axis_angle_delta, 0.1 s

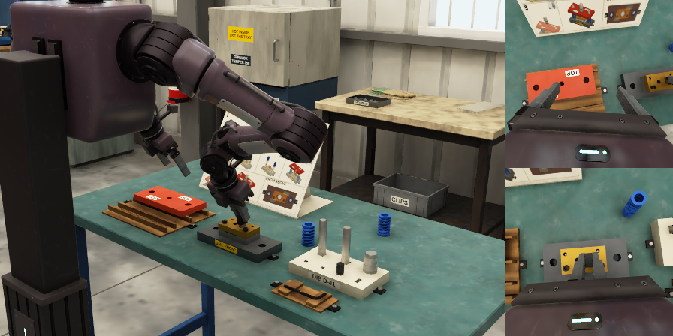R 402 -128 90, 48 -1 -88, -2 -100 0, 13. L 412 135 169, 49 -13 -86, -25 -97 0, 110. Base. Camera -762 -1142 724, 73 61 -31, 64 -76 0

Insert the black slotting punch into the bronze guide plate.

right position: 0.0 0.0 -0.6; rotation: 0.90 0.40 0.18 0.1; gripper: 0.0
left position: 0.0 0.0 0.0
base: 0.0 0.0 0.0
